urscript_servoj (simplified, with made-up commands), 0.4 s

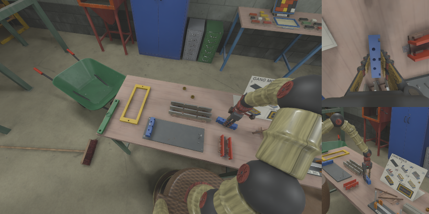R joints 14 21 32 94 -1 33 -91, 564 -133 32, 0 -1 -100, -98 21 0, 30. Torso joints 255. Base. Camera 45 210 872, 51 16 -85, 30 -95 0
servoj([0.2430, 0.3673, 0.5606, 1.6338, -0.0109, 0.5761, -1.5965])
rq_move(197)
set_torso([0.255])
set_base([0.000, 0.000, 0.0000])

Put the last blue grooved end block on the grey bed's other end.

servoj([0.2344, 0.2541, 0.5207, 1.6884, -0.0049, 0.6704, -1.5891])
rq_move(220)
set_base([0.000, 0.000, 0.0001])
